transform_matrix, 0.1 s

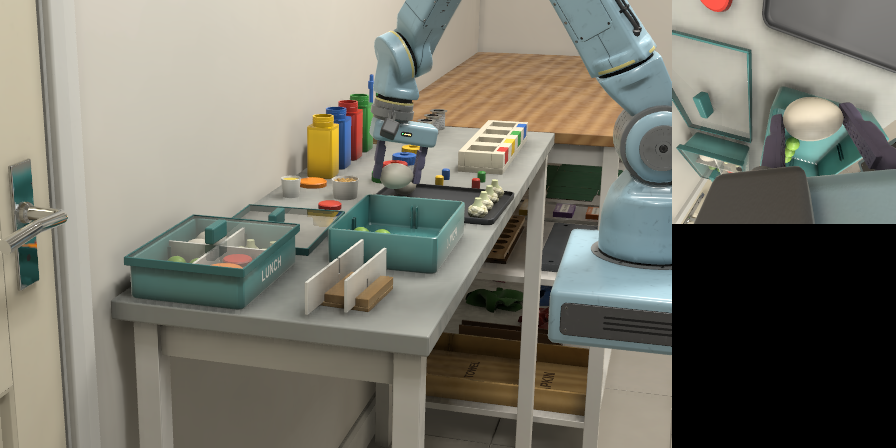R 491 -53 94, 15 8 -98, -89 -42 -17, 55. Base. Camera 54 1686 516, 27 -92 -28, -96 -28 0
matrix: 0.426 -0.892 0.154 0.491 -0.905 -0.418 0.079 -0.053 -0.006 -0.173 -0.985 0.094; gripper: 0.055
base: 0.000 0.000 0.000

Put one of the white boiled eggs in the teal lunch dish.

matrix: 0.143 -0.975 0.171 0.487 -0.990 -0.139 0.030 -0.030 -0.006 -0.173 -0.985 0.094; gripper: 0.053
